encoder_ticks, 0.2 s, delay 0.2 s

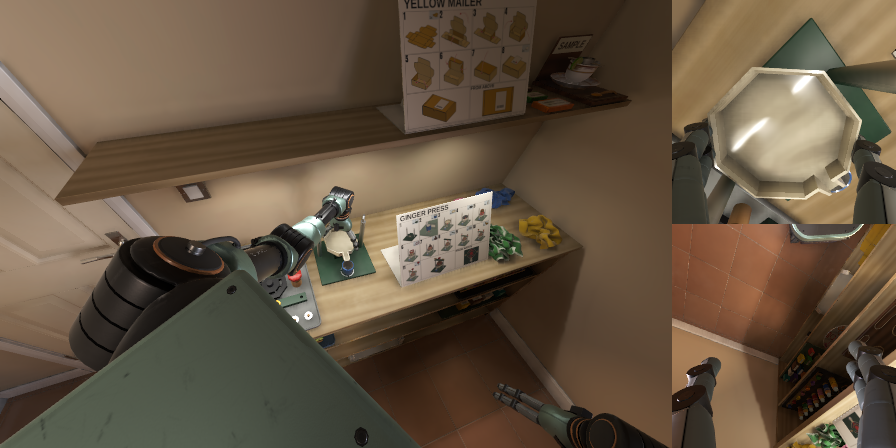R joints -8 10 120 9 -96 -85, 420 -270 1035, 25 0 -97, 0 100 0, 126, tips 0 -75 146, 12 74 147, -12 74 147. L joints 36 19 42 16 -80 87, 567 429 948, 0 -1 -100, 20 -98 1, 126, tips 0 74 146, 12 -72 146, -12 -72 146. Torso joints 945. Base. Head 41 48. Camera 112 53 1705, 50 44 -74, 66 -75 0
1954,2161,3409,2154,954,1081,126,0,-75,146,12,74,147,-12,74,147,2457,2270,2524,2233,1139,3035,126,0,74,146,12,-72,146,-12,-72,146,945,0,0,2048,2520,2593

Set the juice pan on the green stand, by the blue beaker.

1954,2162,3410,2154,953,1081,126,0,-75,146,12,74,147,-12,74,147,2456,2270,2527,2233,1137,3036,126,0,79,143,12,-78,144,-12,-78,144,945,0,0,2048,2518,2593
